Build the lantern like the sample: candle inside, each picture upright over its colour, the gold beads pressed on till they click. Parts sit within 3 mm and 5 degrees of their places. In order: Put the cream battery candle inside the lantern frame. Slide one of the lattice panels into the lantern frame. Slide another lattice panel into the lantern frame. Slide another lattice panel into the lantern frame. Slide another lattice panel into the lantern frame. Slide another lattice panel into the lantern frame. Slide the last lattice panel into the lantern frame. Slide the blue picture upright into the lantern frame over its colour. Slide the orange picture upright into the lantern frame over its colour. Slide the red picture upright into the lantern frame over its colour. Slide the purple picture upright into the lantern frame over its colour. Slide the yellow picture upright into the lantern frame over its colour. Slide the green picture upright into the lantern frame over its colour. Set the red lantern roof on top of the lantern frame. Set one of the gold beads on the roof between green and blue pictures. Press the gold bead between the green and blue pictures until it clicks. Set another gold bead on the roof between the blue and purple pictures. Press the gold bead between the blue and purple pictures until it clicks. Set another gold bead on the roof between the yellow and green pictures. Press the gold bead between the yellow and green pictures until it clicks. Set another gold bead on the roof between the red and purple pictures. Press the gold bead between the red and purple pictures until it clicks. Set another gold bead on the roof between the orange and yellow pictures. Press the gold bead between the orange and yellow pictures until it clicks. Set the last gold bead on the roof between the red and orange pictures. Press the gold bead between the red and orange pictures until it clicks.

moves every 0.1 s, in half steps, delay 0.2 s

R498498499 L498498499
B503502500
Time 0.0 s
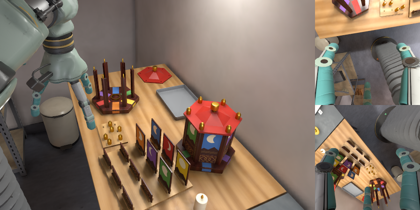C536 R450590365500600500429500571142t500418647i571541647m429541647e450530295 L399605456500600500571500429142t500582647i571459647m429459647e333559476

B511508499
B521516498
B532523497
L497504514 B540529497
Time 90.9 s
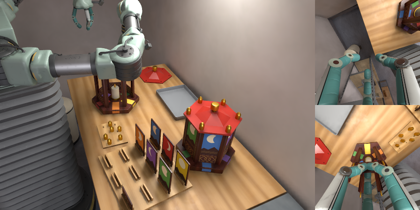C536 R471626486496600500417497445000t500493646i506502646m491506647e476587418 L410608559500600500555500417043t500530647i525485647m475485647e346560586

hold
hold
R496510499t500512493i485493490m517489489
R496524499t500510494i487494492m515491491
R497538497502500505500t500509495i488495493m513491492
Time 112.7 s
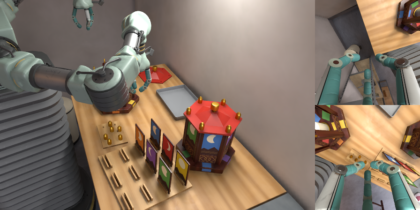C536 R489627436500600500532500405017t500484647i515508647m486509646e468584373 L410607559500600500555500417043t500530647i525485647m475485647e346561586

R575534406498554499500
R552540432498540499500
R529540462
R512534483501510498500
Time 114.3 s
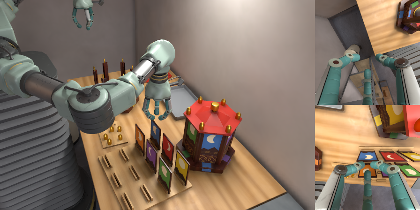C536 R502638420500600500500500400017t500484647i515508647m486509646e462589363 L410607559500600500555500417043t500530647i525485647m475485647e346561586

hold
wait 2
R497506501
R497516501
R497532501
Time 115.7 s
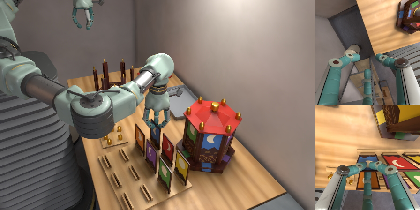C536 R502650421500600499499499400008t500488647i510506647m489506647e462594363 L410607559500600500555500417043t500530647i525485647m475485647e346561586

Rt500502499i498499499m503499499
Rt500509495i489495493m513493492
Rt500518491i481490486m522487486
R497490501t500522487i475487480m528483479
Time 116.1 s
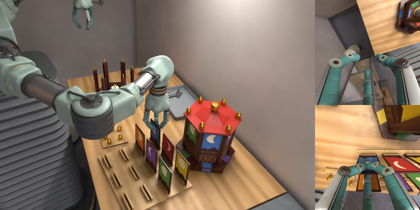C536 R502651421500600500499500400005t500491647i507503647m489506647e462594363 L410607559500600500555500417043t500530647i525485647m475485647e346561586

R497476501t500520488i476487480
R496452505500498500500m526483479
R492424510500496500500
R478402530500488500500t500519488
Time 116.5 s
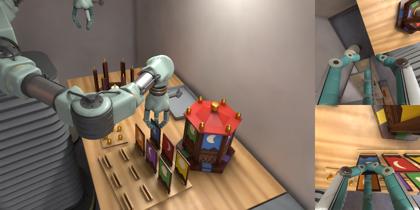C536 R503648421500600500499500400000t500494646i506503645m491506646e462593363 L410607559500600500555500417043t500530647i525485647m475485647e346561586

R461390560500478500500m525484480
R446386591500466500500
R435386608498460499500
R430386617498458499500
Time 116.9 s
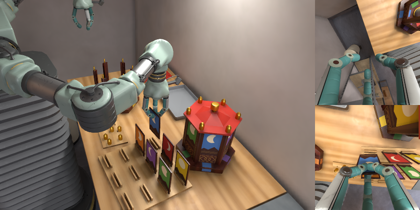C536 R499635426500600500507500400000t500494646i506503645m491506646e465586368 L410607559500600500555500417043t500530647i525485647m475485647e346561586

R427388618498456499500
R427388618499456502500
R427390618499456502500
R425402624499454502500e516432625
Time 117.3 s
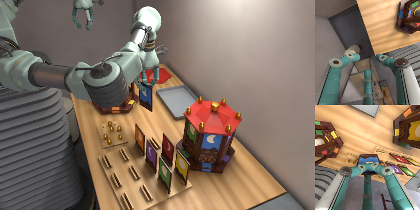C536 R489617445500600499531499405000t500494646i506503645m491506646e471575383 L410608559500600500555500417043t500530647i525485647m475485647e346561586

R421422631500452500500e511442638
R417446640500448500500e507460645
R413466645500446500500
R412480649499444502500
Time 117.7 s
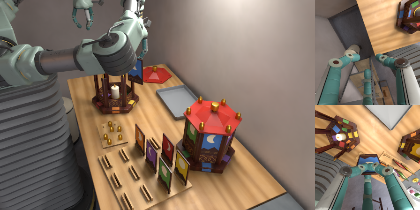C536 R477602466500600498554499416000t500494646i506503645m491506646e473565403 L410607559500600500555500417043t500530647i525485647m475485647e346561586

R411488651499444502500
R411490646499446502500
R415492639500448500500e459484649
R427500618500454500500
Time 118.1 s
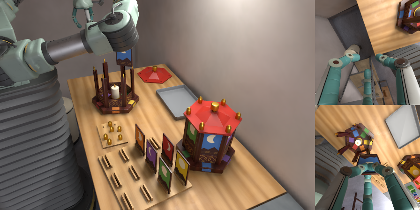C536 R461598493500600497580498440000t500494646i506503645m491506646e470560428 L410608560500600500555500417043t500530647i525485647m475485647e346561586

R444514590500466500500
R465526555500478500500
R482532525
R494528506
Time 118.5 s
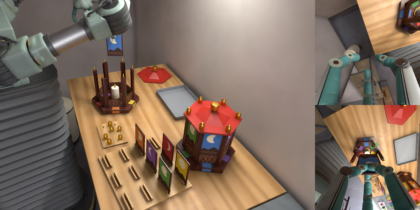C536 R451599510500600496591498458000t500494646i506503645m491506646e464559446 L409608560500600500555500417043t500530647i525485647m475485647e346561586

R499520497502498501500
hold
R499504497
R499500497
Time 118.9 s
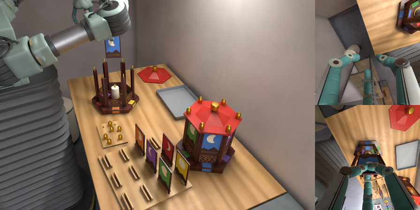C536 R450604512500600497592498461000t500494646i506503645m491506646e465562447 L410608559500600500555500417043t500530647i525485647m475485647e346561586

hold
hold
hold
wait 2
R500498494
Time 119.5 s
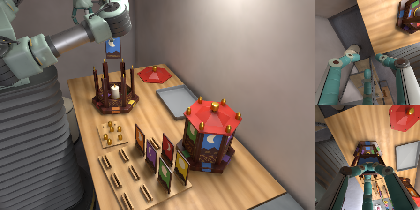C536 R450604512500600497592498461000t500494646i506503645m491506646e465563447 L410608560500600500555500417043t500530647i525485647m475485647e346561586

R501498492
hold
hold
hold
hold
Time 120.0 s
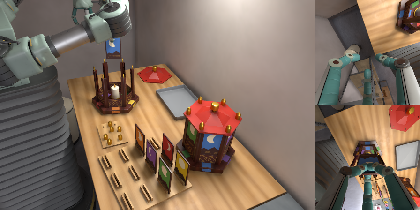C536 R450604511500600497592498461000t500494646i506503645m491506646e465563447 L410608560500600500555500417043t500530647i525485647m475485647e346561586

R497506497500502500500
R494514498500504500500
R494522498
R495524496
R497524497
R499522496
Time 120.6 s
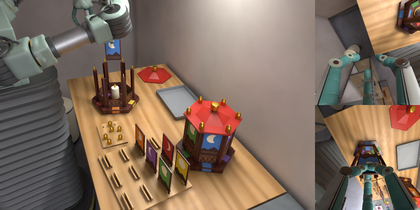C536 R450607512500600497591498459000t500494646i506503645m491506646e466565447 L410608560500600500555500417043t500530647i525485647m475485647e346561586

R499516497
hold
hold
hold
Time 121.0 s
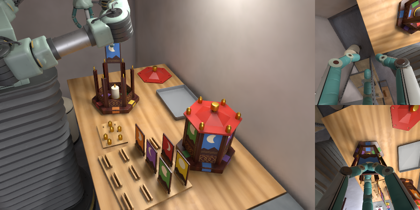C536 R450611512500600497591498459000t500494646i506503645m491506646e466567447 L410608560500600500555500417043t500530647i525485647m475485647e346561586

hold
R499510496
R499524496
R499548496e509546503
R499568497
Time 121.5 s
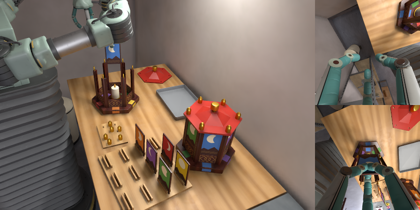C536 R450612512500600497591498459000t500494646i506503645m491506646e467569447 L410608560500600500555500417043t500530647i525485647m475485647e346561586

R499582497
R499588497
R499584496
R499574496
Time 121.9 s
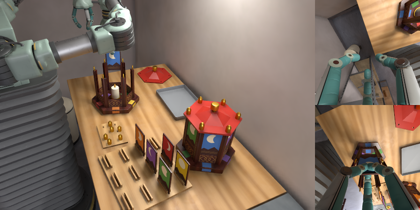C536 R450625512500600497591498459000t500494646i506503645m491506646e469578447 L410608560500600500555500417043t500530647i525485647m475485647e346561586

R499556496
R499538497t500515491i481490486m520487486
R499522497t500505497i493496496m507495496
Rt500499500i501500500m499500500
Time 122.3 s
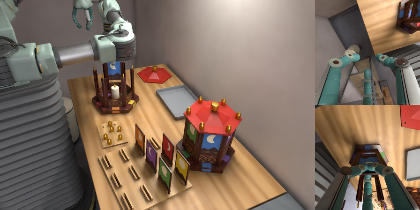C536 R450635511500600497591498459000t500494646i506503645m491506646e469586446 L410608560500600500555500417043t500530647i525485647m475485647e346561586

Rt500498500i502501500m498501500
Rt500497500i503502500m498502500
Rt500496500i503502500m497502500
Rt500492500i506504500m495503499
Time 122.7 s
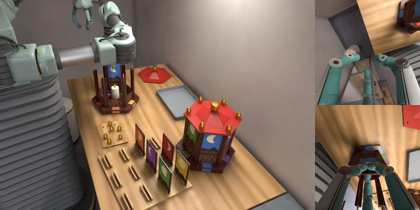C536 R450637512500600497591498459005t500491646i508503646m489508647e469587446 L410608560500600500555500417043t500530647i525485647m475485647e346561586

Ri505504500m497501499
Rm499500500
Ri502502501
hold
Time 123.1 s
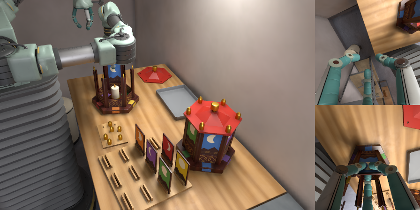C536 R450637511500600497591498459017t500483646i513507646m485509646e469587446 L410608560500600500555500417043t500530647i525485647m475485647e346561586

Rm500499500
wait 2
R499484496
R499468496
R499440497e496466505
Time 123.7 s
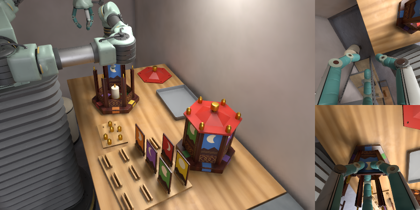C536 R450636511500600497591498459018t500483646i514508647m485508647e469587446 L410608560500600500555500417043t500530647i525485647m475485647e346561586

R500420494500502500500
R507420475500508500500
R517432449500516500500
R533456410501528498500
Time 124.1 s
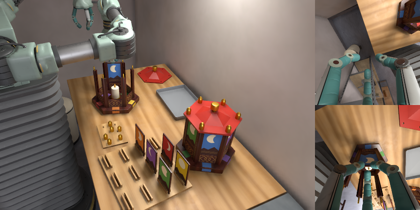C536 R450625510500600497590498457018t500483646i514508647m485508647e469580446 L410608560500600500555500417043t500530647i525485647m475485647e346561586

R547476377503540499500
R556490352503548499500e535520357
R560496341502552501500
R559500338500552500500
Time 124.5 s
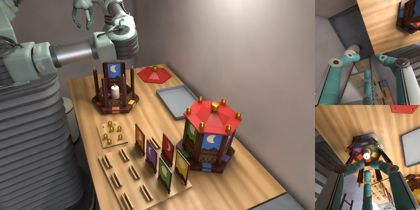C536 R458621491500600498579499439018t500483646i514508647m485508647e474578429 L410608560500600500555500417043t500530647i525485647m475485647e346561586

R559500338500554500500
R559506338500554500500
R559510338501554498500
R558518340501552498500e466528341
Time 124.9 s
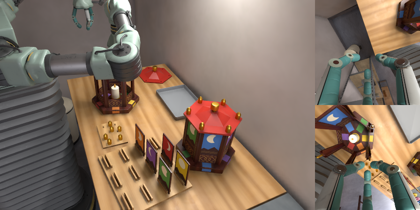C536 R468621465500600499557499418018t500483646i514508647m485508647e475581401 L410608559500600500555500417043t500530647i525485647m475485647e346561586

R560524341501552498500
R559528343500552500500
R559528343500552500500
R555528348500552500500
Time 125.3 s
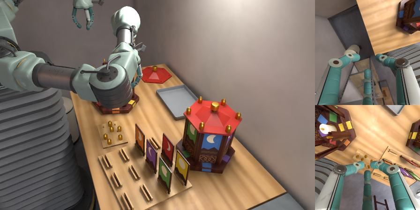C536 R478626439500600500531500405018t500483646i514508647m485508647e469585375 L410607559500600500555500417043t500530647i525485647m475485647e346561586

R553528355500548500500
R541534381500540500500
R530538413500530500500
R516540450
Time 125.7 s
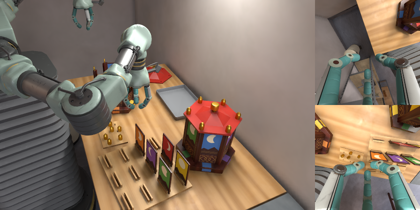C536 R487631416500600500505500400018t500483646i514508647m485508647e458588356 L410607559500600500555500417043t500530647i525485647m475485647e346561586

R506536477
R500528494
R498516499
R497506501
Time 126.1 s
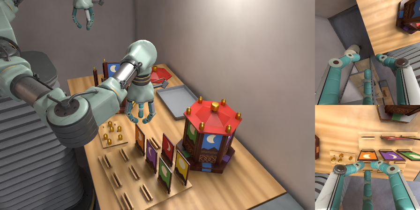C536 R489637412499600500500500400018t500483646i514508647m485508647e454589351 L410608559500600500555500417043t500530647i525485647m475485647e346561586

hold
hold
hold
hold
hold
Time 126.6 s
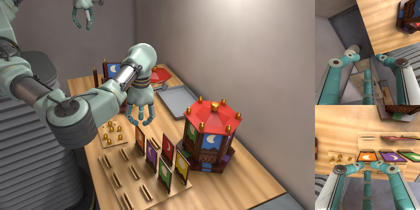C536 R489638412500600500500500400018t500483646i514508647m485508647e454590351 L410607559500600500555500417043t500530647i525485647m475485647e346561586

R496496505
hold
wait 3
R496504501
R496514501
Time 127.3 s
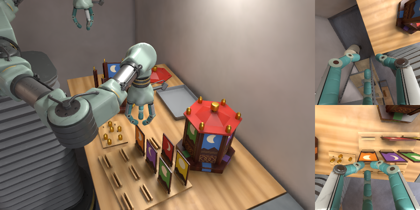C536 R488638412500600500500500400018t500483646i514508647m485508647e454590352 L410607559500600500555500417043t500530647i525485647m475485647e346561586

R496532501
R496546501499500497500
R496550501
R496548501t500503501i496498500m504498500
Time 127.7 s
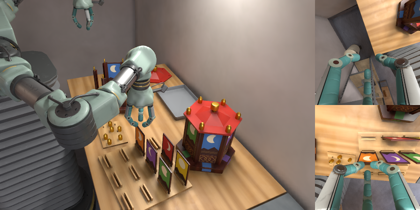C536 R488643413500600500500500400018t500483646i514508647m485508647e454591351 L410607559500600500555500417043t500530647i525485647m475485647e346561586

R496538501t500504501i495497500
R497530501500500500500t500504500m504498500
Rt500506500i495497500m505497500
Rt500506500i495497500
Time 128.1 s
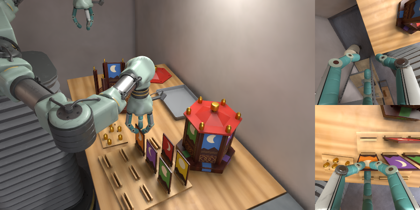C536 R488650413500600500500500400009t500487647i510506647m489506647e453593351 L410607559500600500555500417043t500530647i525485647m475485647e346561586

Ri497499500m501500500
Rt500506499i500500499m500500499
Rt500505497i493497496m508495496
Rt500512493i483491489m519489489
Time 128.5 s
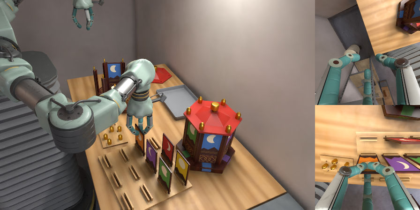C536 R488651413500600500500500400005t500492647i508504647m489507648e454593351 L410607559500600500555500417043t500530647i525485647m475485647e346561586

R498492499t500518487i475486481m527484480
R496480499t500520487i475486480m528484479
R494456504m527484479
R491430512500496500500
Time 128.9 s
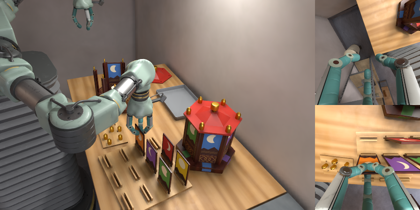C536 R488650413500600500500500400000t500493646i505502645m491506647e453593351 L410607559500600500555500417043t500530647i525485647m475485647e346561586

R481410536500482500500
R463402565500464500500
R448400596498448499500
R437402615498440499500
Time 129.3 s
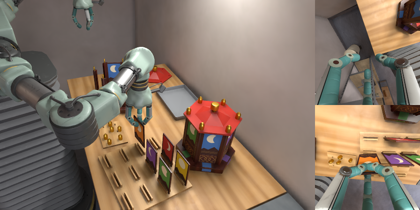C536 R486638417500600500508500400000t500493646i506502645m491506647e456590354 L410607559500600500555500417043t500530647i525485647m475485647e346561586

R434404623497434501500
R432406624497434501500
R432408624497432501500
R429408625497432501500
